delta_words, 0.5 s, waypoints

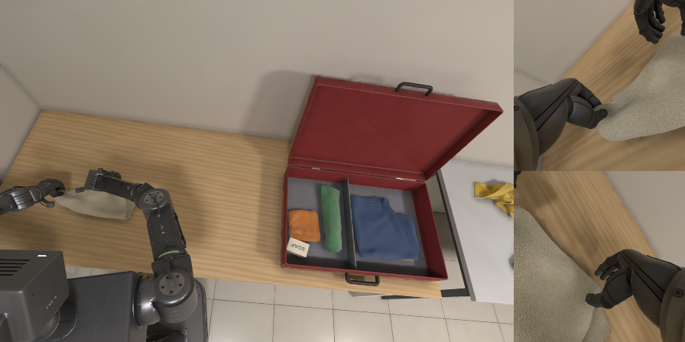R -494 1133 455, 5 98 -20, -24 21 95, 35, tips 13 15 104, 18 63 106, 4 63 105, -11 65 102, -23 66 92. L -678 1118 415, 0 100 0, -7 0 -100, 0, tips 15 -38 101, 13 -51 105, 3 -48 105, -11 -44 102, -23 -45 92. Base. Camera 1965, 11 89 45, 99 -12 0

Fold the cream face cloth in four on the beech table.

R right 1 down 17 near 1 tipaway 0 close 1t500500500i500500500r500500500l500500500 L right 0t501478487i503519493m501508496r500500500l500500500 B500500500
